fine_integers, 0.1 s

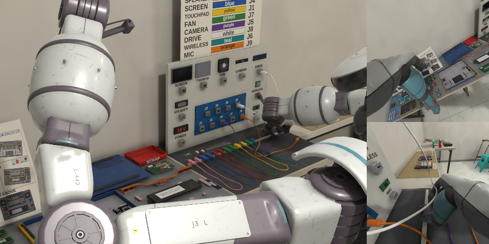R 937 -615 23, 55 -14 -82, -22 -97 1, 10, tips 24 37 133, 26 80 135, 9 55 92. L 609 461 482, 0 0 -100, -100 0 0, 119, tips 21 14 152, 30 -130 154, 6 -130 154. Base. Camera -397 959 887, 72 -58 -38, -63 -78 1
93689,-61525,2275,29092,-3248,9075,1025,2423,3668,13276,2618,7998,13503,865,5469,9250,60873,46076,48225,22215,-22212,8,11900,2148,1371,15188,2991,-12967,15357,581,-13018,15447,0,0,0

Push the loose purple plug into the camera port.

94396,-62275,2455,29294,-2551,9205,527,2419,3970,13292,2619,7646,13552,907,5473,9289,60888,46069,48218,22220,-22218,1,11900,2148,1371,15188,2991,-12967,15357,581,-13018,15447,-12,-1,2
